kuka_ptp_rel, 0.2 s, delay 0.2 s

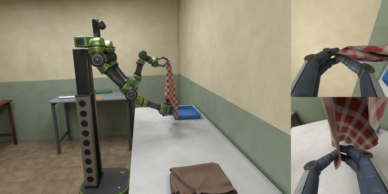R joints -4 34 35 68 -102 -12, 630 35 135, 30 89 -36, 95 -32 -1, 0, tips 0 -7 143, 12 4 144, -12 2 145. L joints -25 33 129 -23 -113 9, 649 73 608, 100 5 0, 0 0 -100, 0, tips 0 3 140, 12 -7 144, -12 -5 144. Torso joints 720. Base. Camera 496 -1918 709, -3 98 -21, 100 2 -4

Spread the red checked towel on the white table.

; hold
